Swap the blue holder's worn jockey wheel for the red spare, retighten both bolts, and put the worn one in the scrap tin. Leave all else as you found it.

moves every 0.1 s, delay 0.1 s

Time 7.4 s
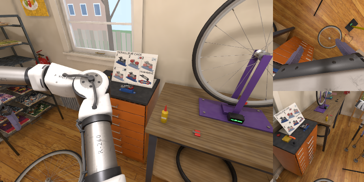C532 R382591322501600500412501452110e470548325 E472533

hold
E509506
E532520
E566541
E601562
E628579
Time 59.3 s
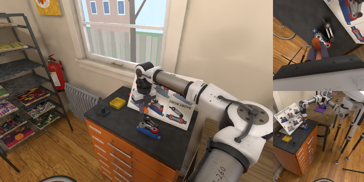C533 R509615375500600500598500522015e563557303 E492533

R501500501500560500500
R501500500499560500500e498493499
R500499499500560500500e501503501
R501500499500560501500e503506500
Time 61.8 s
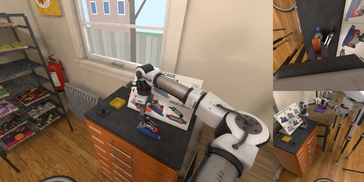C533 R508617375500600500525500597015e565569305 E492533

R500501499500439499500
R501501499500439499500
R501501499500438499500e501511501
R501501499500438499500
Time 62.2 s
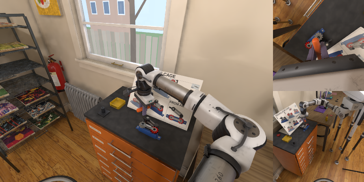C533 R508617375500600500434500575015e565573306 E492533

R501501499500439499500
R502500499500444500500e500493499
R502497500500467500500
R500494500499495499500e498485499
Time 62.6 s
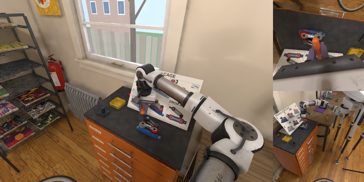C533 R509617374499600500401499511015e566574306 E492533

R500494500499526499500e497489501
R499495500500548499500e498488499
R499499501500558500500
R498500501500560500500
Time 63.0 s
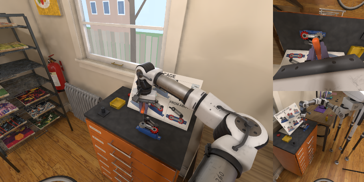C533 R509616374500600500406500535015e565569305 E492533

R499500501500560501500
R500500501500560501500
R501500500500560501500
R500500501500560500500
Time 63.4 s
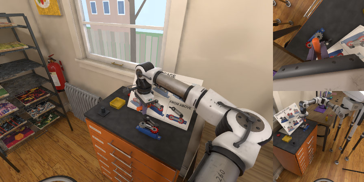C533 R508615375500600499464500593015e564565305 E492533

R500500501500560500500e498493500
R499500501500561500500
R500500501500561500500
R501500501500560500500
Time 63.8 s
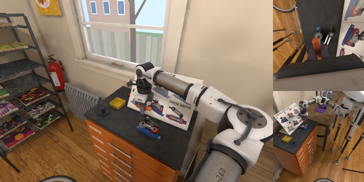C533 R508616375500600500557500582015e563560304 E492533

R501499501500560500500
R501499500500560501500e498489497
R501500500500560501500
R501500499500560500500e499494498
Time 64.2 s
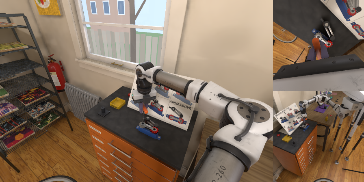C533 R509616375500600500599500512015e563555303 E492533

R501500499500560500500e500501501
R501500499500561500500e502506501
R501500500500561500500
R501500500499556500500e499498500
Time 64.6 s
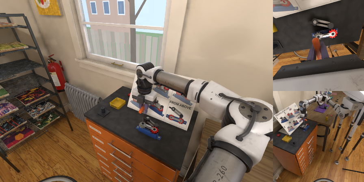C533 R509616375500600500574500433015e563555303 E492533

R500503499500536500500e502506501
R501507500500515501500
R501505500
R501502500
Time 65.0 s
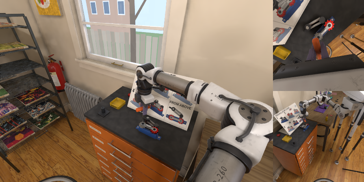C533 R509617375500600500539500408015e563557303 E492533

R500501500500500499500
hold
R500501500500496499500
R500501500500476500500e502509502
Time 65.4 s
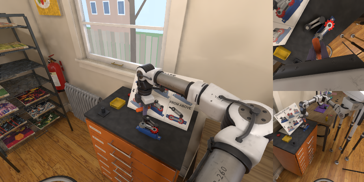C533 R509617375500600500539500408015e563558303 E492533

R500501501500454500500
R500501501500441500500
R499501501500438499500
R499501500501438499500
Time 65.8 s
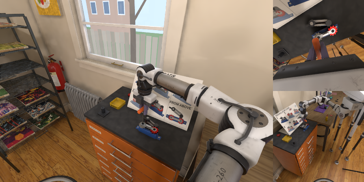C533 R509617375499600500586500449015e564563304 E492533

R499501501500439500500
R499501500500438500500
R499501500500438500500
R499501499501438500500
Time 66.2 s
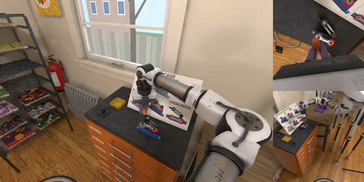C533 R508617375500600499597501523015e564566305 E492533

R500501500500439500500
R500501499500439500500
R499501499500439499500
R499501498501438499500e501511501
